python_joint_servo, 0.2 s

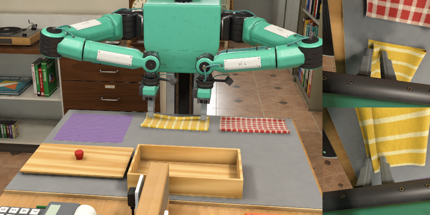R joints 90 34 -104 130 -99 80 9, 392 -94 35, 0 -1 -100, 100 -3 0, 16. L joints 87 38 -100 130 80 -82 2, 399 111 35, 0 -1 -100, 100 -3 0, 16. Torso joints 538. Base. Camera 2014 151 711, -92 -12 -37, -12 99 0
right.servo_j([1.576, 0.588, -1.809, 2.272, -1.725, 1.395, 0.155])
right.gripper.move(0.016)
left.servo_j([1.524, 0.655, -1.754, 2.275, 1.401, -1.430, 0.031])
left.gripper.move(0.016)
torso.move(0.538)
base.move(0.000, 0.000, 0.000)

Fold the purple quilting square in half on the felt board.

right.servo_j([1.576, 0.586, -1.805, 2.315, -1.730, 1.404, 0.200])
left.servo_j([1.524, 0.655, -1.751, 2.321, 1.397, -1.440, 0.076])
